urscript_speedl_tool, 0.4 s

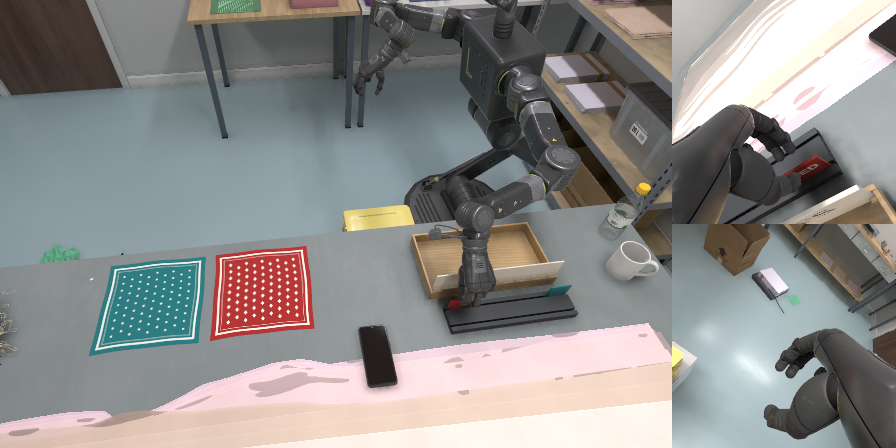R 125 883 1339, 0 100 0, -98 0 -21, 40, tips 15 19 124, 24 74 125, 6 75 125, -10 40 66, -21 39 59. L 345 990 573, 0 100 -1, -14 1 99, 20, tips 15 -29 125, 24 -64 126, 6 -64 125, -10 -40 66, -21 -39 60. Base. Camera 1081, 0 77 64, 100 -1 0

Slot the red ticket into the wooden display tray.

speedl(in_tool([0.000, 0.000, 0.000, 0.00, 0.00, 0.00]), a=5) # right
rq_move(147) # right
set_thumb([0.000, 0.000, 0.000]) # right
set_index([0.000, 0.000, 0.000]) # right
set_middle([0.000, 0.000, 0.000]) # right
set_ring([0.000, 0.000, 0.000]) # right
set_little([0.000, 0.000, 0.000]) # right
speedl(in_tool([0.001, 0.000, 0.065, 0.00, 0.00, 0.00]), a=5) # left
rq_move(238) # left
set_thumb([0.000, -0.018, -0.003]) # left
set_index([0.000, 0.019, 0.000]) # left
set_middle([0.000, 0.019, 0.000]) # left
set_ring([0.000, 0.000, 0.000]) # left
set_little([0.000, 0.000, 0.000]) # left
set_base([0.000, 0.000, 0.000])
